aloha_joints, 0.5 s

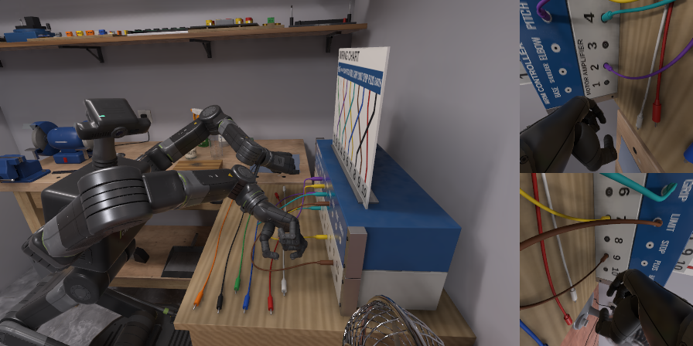R joints 141 21 -123 98 66 -89 43, 611 -214 79, 8 -80 -59, 99 14 -5, 13, tips 17 28 107, 17 66 108, 7 44 74, -10 40 66, -22 39 59. L joints 137 33 -117 101 57 -92 36, 612 276 79, 8 80 -59, -99 14 5, 12, tips 17 -28 106, 17 -66 108, 7 -44 74, -10 -40 66, -21 -39 60. Torso joints 135. Base. Camera 612 -694 513, -9 91 -41, 100 8 -4
[2.389, 0.584, -2.042, 1.768, 0.992, -1.598, 0.629, 0.12, 0.017, -0.028, 0.106, 0.017, -0.066, 0.108, 0.007, -0.044, 0.074, -0.010, -0.040, 0.066, -0.021, -0.039, 0.060, 2.468, 0.369, -2.146, 1.706, 1.146, -1.558, 0.746, 0.13, 0.017, 0.028, 0.107, 0.017, 0.066, 0.108, 0.007, 0.044, 0.074, -0.010, 0.040, 0.066, -0.022, 0.039, 0.059, 0.135, 0.000, 0.000, 0.000]

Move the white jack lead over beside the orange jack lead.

[2.357, 0.573, -2.051, 1.768, 0.965, -1.615, 0.689, 0.13, 0.017, -0.027, 0.106, 0.018, -0.066, 0.107, 0.007, -0.044, 0.074, -0.010, -0.040, 0.066, -0.021, -0.039, 0.060, 2.440, 0.359, -2.161, 1.711, 1.118, -1.571, 0.800, 0.13, 0.018, 0.028, 0.107, 0.017, 0.066, 0.108, 0.007, 0.044, 0.074, -0.010, 0.039, 0.066, -0.021, 0.039, 0.059, 0.135, 0.000, 0.000, 0.000]
